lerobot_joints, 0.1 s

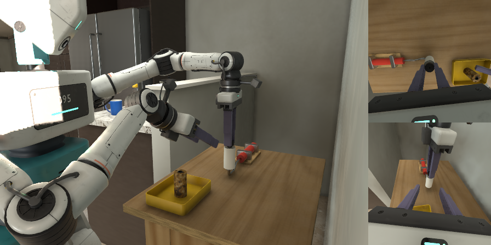R joints 65 11 -61 107 -132 64 23, 488 169 162, 42 74 -53, 87 -50 0, 63. L joints -64 142 66 74 -69 89 -158, 550 279 133, 0 0 -100, -15 -99 0, 29. Torso joints 323. Base. Camera 641 -568 391, -27 94 -22, 96 28 -2
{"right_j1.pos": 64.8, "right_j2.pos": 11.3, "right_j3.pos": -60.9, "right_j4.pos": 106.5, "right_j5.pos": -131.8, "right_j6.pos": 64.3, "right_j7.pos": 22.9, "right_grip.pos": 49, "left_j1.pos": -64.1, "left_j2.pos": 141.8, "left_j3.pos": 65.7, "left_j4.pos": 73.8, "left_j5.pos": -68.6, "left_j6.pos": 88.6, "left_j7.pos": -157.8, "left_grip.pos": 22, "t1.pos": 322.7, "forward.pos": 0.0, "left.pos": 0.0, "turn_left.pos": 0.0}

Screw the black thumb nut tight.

{"right_j1.pos": 64.8, "right_j2.pos": 11.3, "right_j3.pos": -60.8, "right_j4.pos": 106.5, "right_j5.pos": -131.7, "right_j6.pos": 64.3, "right_j7.pos": 22.9, "right_grip.pos": 49, "left_j1.pos": -64.3, "left_j2.pos": 141.9, "left_j3.pos": 65.8, "left_j4.pos": 73.8, "left_j5.pos": -68.8, "left_j6.pos": 88.7, "left_j7.pos": -164.5, "left_grip.pos": 34, "t1.pos": 322.6, "forward.pos": -0.1, "left.pos": 0.0, "turn_left.pos": 0.0}
